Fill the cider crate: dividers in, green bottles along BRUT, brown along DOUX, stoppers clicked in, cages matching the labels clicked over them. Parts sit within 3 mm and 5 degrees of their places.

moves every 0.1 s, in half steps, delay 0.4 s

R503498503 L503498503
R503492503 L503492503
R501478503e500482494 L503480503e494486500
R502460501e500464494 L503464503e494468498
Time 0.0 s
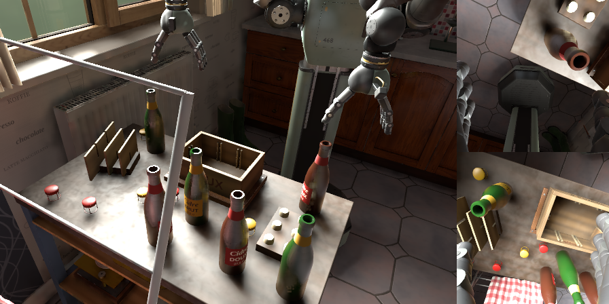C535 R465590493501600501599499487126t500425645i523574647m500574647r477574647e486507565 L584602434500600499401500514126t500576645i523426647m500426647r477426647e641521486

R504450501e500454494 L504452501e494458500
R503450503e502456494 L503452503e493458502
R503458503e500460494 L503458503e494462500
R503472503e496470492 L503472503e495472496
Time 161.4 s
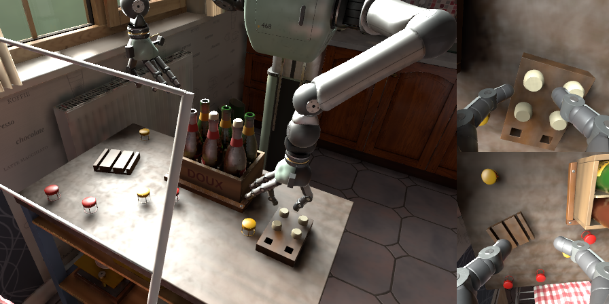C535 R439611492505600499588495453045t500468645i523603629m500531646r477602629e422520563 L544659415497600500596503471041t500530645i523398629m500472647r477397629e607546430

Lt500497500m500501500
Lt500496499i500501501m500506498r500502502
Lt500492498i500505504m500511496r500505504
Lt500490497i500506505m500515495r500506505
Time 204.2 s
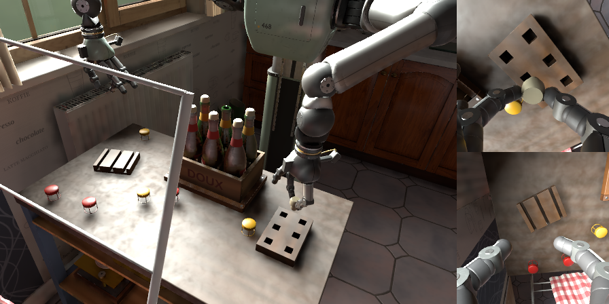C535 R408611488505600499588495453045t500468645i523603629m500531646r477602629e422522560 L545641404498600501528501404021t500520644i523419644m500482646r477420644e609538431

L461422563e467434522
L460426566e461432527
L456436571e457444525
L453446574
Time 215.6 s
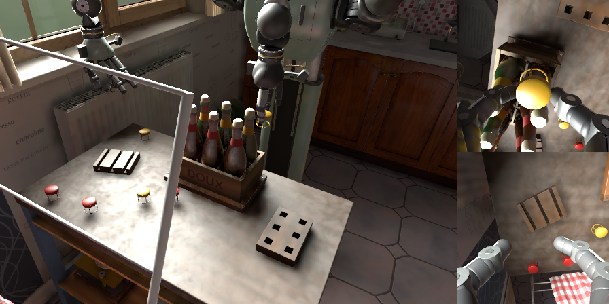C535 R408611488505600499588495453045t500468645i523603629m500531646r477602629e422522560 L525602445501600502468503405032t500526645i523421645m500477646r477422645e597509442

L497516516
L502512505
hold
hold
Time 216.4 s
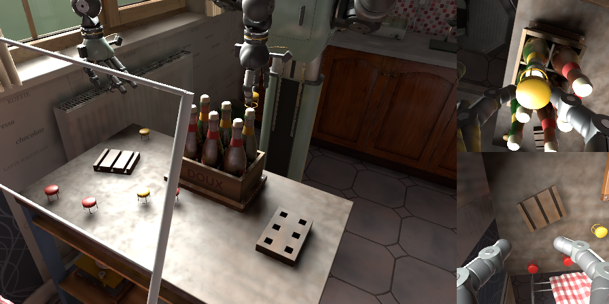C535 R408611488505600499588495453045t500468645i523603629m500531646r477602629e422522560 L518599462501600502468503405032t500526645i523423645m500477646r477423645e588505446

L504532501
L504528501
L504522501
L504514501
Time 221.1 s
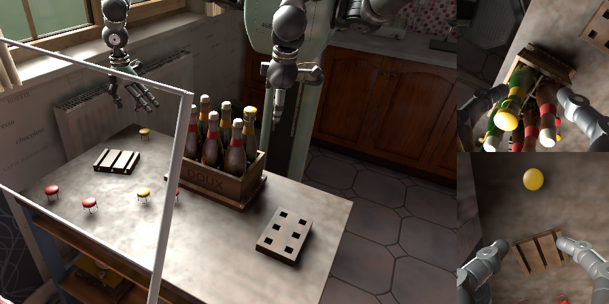C535 R420639507504600499593496464050t500465645i523603629m500533646r477602629e417537575 L536605447500599511494511401051t500536646i523399631m500467647r477397629e606511440

R511546517500496500500e499528502 L568512416499472502500e525514500
R504522506 L566510415500474500500e535518497
R501508503 L565512419498474499500e529524495
L559514428498476499500e522518499
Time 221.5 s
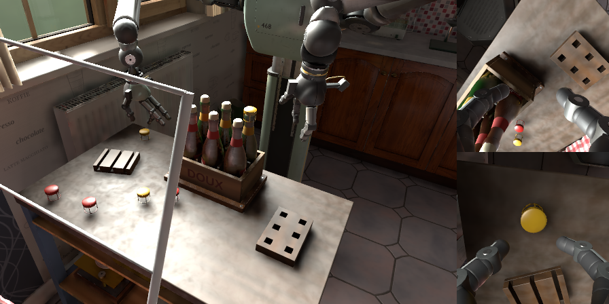C535 R426657518504600500595496470050t500465645i523603629m500533646r477602629e416549582 L550607429498599510516510402051t500535645i523399631m500467647r477397629e620515440

L550512437497480501500
L534514459498484499500
L521516478498486499500
L509512493
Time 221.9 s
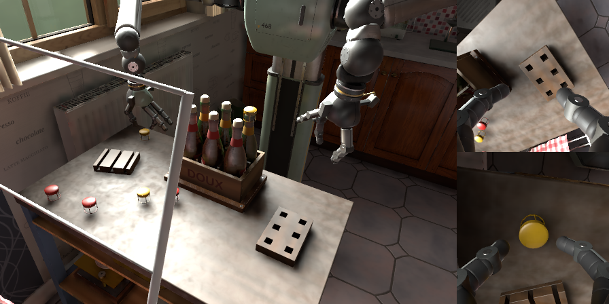C535 R426662519504600500596496471050t500465645i523603629m500533646r477602629e416553583 L562610412496599510533511406051t500535645i523399631m500467647r477397629e629519440

hold
hold
hold
hold
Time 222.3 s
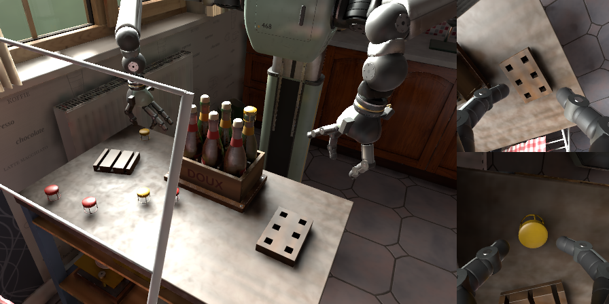C535 R427662519504600500596496471050t500465645i523603629m500533646r477602629e416553583 L570613402494599509546510412051t500535645i523399631m500467647r477397629e631522439

R502498501
hold
R503498499
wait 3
R501512503t500504500m500497500
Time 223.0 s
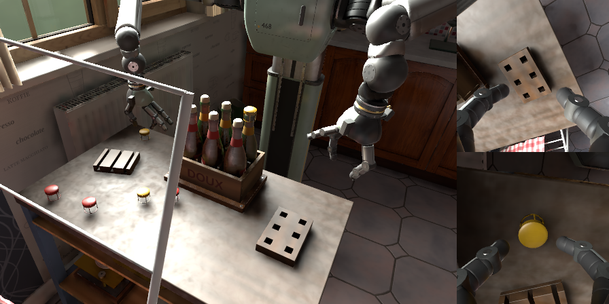C535 R427662519504600500596496471050t500465645i523603629m500533646r477602629e416553583 L570614402495599508546510412051t500535645i523399631m500467647r477397629e632522439

R503526503t500505500m500494500
R503530503t500505500m500490500
R502526501t500505500m500496500
R499516502t500505500m500496500
Rt500505500m500497500
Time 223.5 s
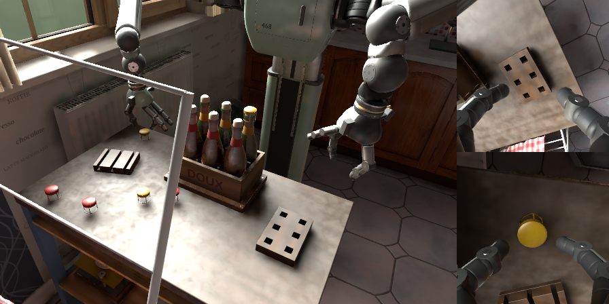C535 R427663518504600500596496471050t500465645i523603629m500533646r477602629e415553582 L570613402495600508546510412051t500535645i523399631m500467647r477397629e632522439

Rt500503499i500499501m500495499r500499501
Rt500506499i500495504m500490498r500496504 L502498501
R502498501t500508498i500494505m500486496r500494505
Ri500494505r500494505
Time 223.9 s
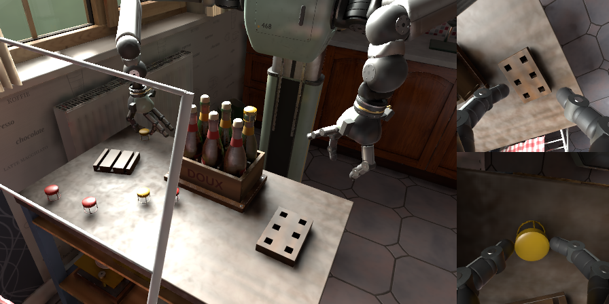C535 R427669519504600500596496471037t500471645i523603629m500526646r477602629e415555580 L570614402495600508546510412051t500535645i523399631m500467647r477397629e632522439

Rt500510497i500494505m500486496r500494505
Ri500494505m500487496r500494505
R502494501i500493505r500493505
R504478501500498500500i500493504
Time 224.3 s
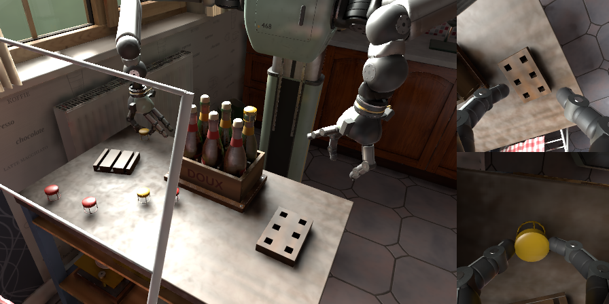C535 R427669519504600500596496471032t500473645i523599632m500523646r477600632e415555580 L570613402495600508546510412051t500535645i523399631m500467647r477397629e632522439

R507458498500496500500
R521438488500492500500i500495503r500496502
R534422480500488500500i500493504r500496502
R548418472500486500500i500493504r500496503e498466476
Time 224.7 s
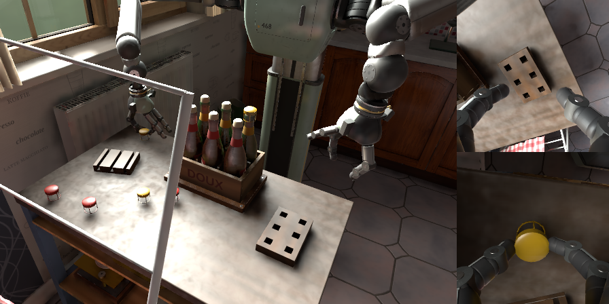C535 R427668519504600500596496471032t500473645i523592638m500523646r477592638e415555580 L570613402495600508546510412051t500535645i523399631m500467647r477397629e632522439

R559418466500484500500i500496502r500495503
R565420459500484500500i500497501r500497502
R566424462502484501500r500501499e504456440
R565420461502484501500i500498501r500501499e509438438
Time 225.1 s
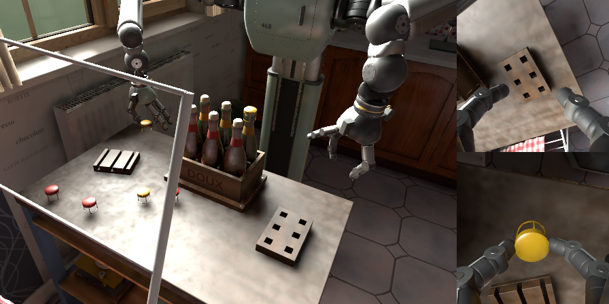C535 R431656516504600499597496477032t500474645i523585642m500523646r477586641e415552582 L570613402495600508546510412051t500535645i523399631m500467647r477397629e632522439

R563420465503484499500e514428441
R563418465501482498500i500498501r500498501e522424442
R561418464500482500500e528420444
R561418466500482500500r500497501e532426450
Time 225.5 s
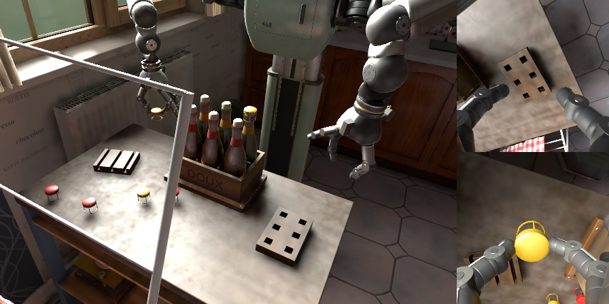C535 R442641509504600500599496487032t500474645i523580644m500523646r477583644e416543572 L570614402495600508546510412051t500535645i523399631m500467647r477397629e632522439

R561418464501482498500e542420453
R564422463501482498500e544428454
R567426460500482500500r500497501e546440448
R573440456500482500500e547454440
